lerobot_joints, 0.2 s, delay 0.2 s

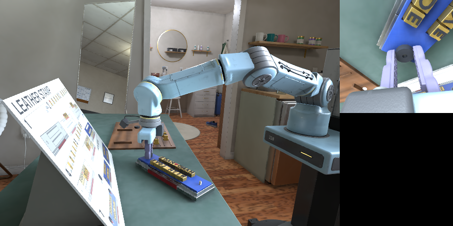R joints -24 75 -51 54 29 84 157, 741 63 40, -1 0 -100, 33 94 0, 23. Torso joints 526. Base. Camera 842 710 312, -24 -95 -21, -97 24 4
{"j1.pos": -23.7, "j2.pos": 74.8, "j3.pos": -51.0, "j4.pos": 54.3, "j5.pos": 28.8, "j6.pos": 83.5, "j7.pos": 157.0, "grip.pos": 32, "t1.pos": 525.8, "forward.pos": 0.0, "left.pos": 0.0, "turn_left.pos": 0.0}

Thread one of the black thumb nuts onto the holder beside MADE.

{"j1.pos": -25.5, "j2.pos": 76.2, "j3.pos": -56.0, "j4.pos": 55.4, "j5.pos": 32.4, "j6.pos": 85.6, "j7.pos": 171.5, "grip.pos": 0, "t1.pos": 525.7, "forward.pos": 0.0, "left.pos": -0.2, "turn_left.pos": 0.0}
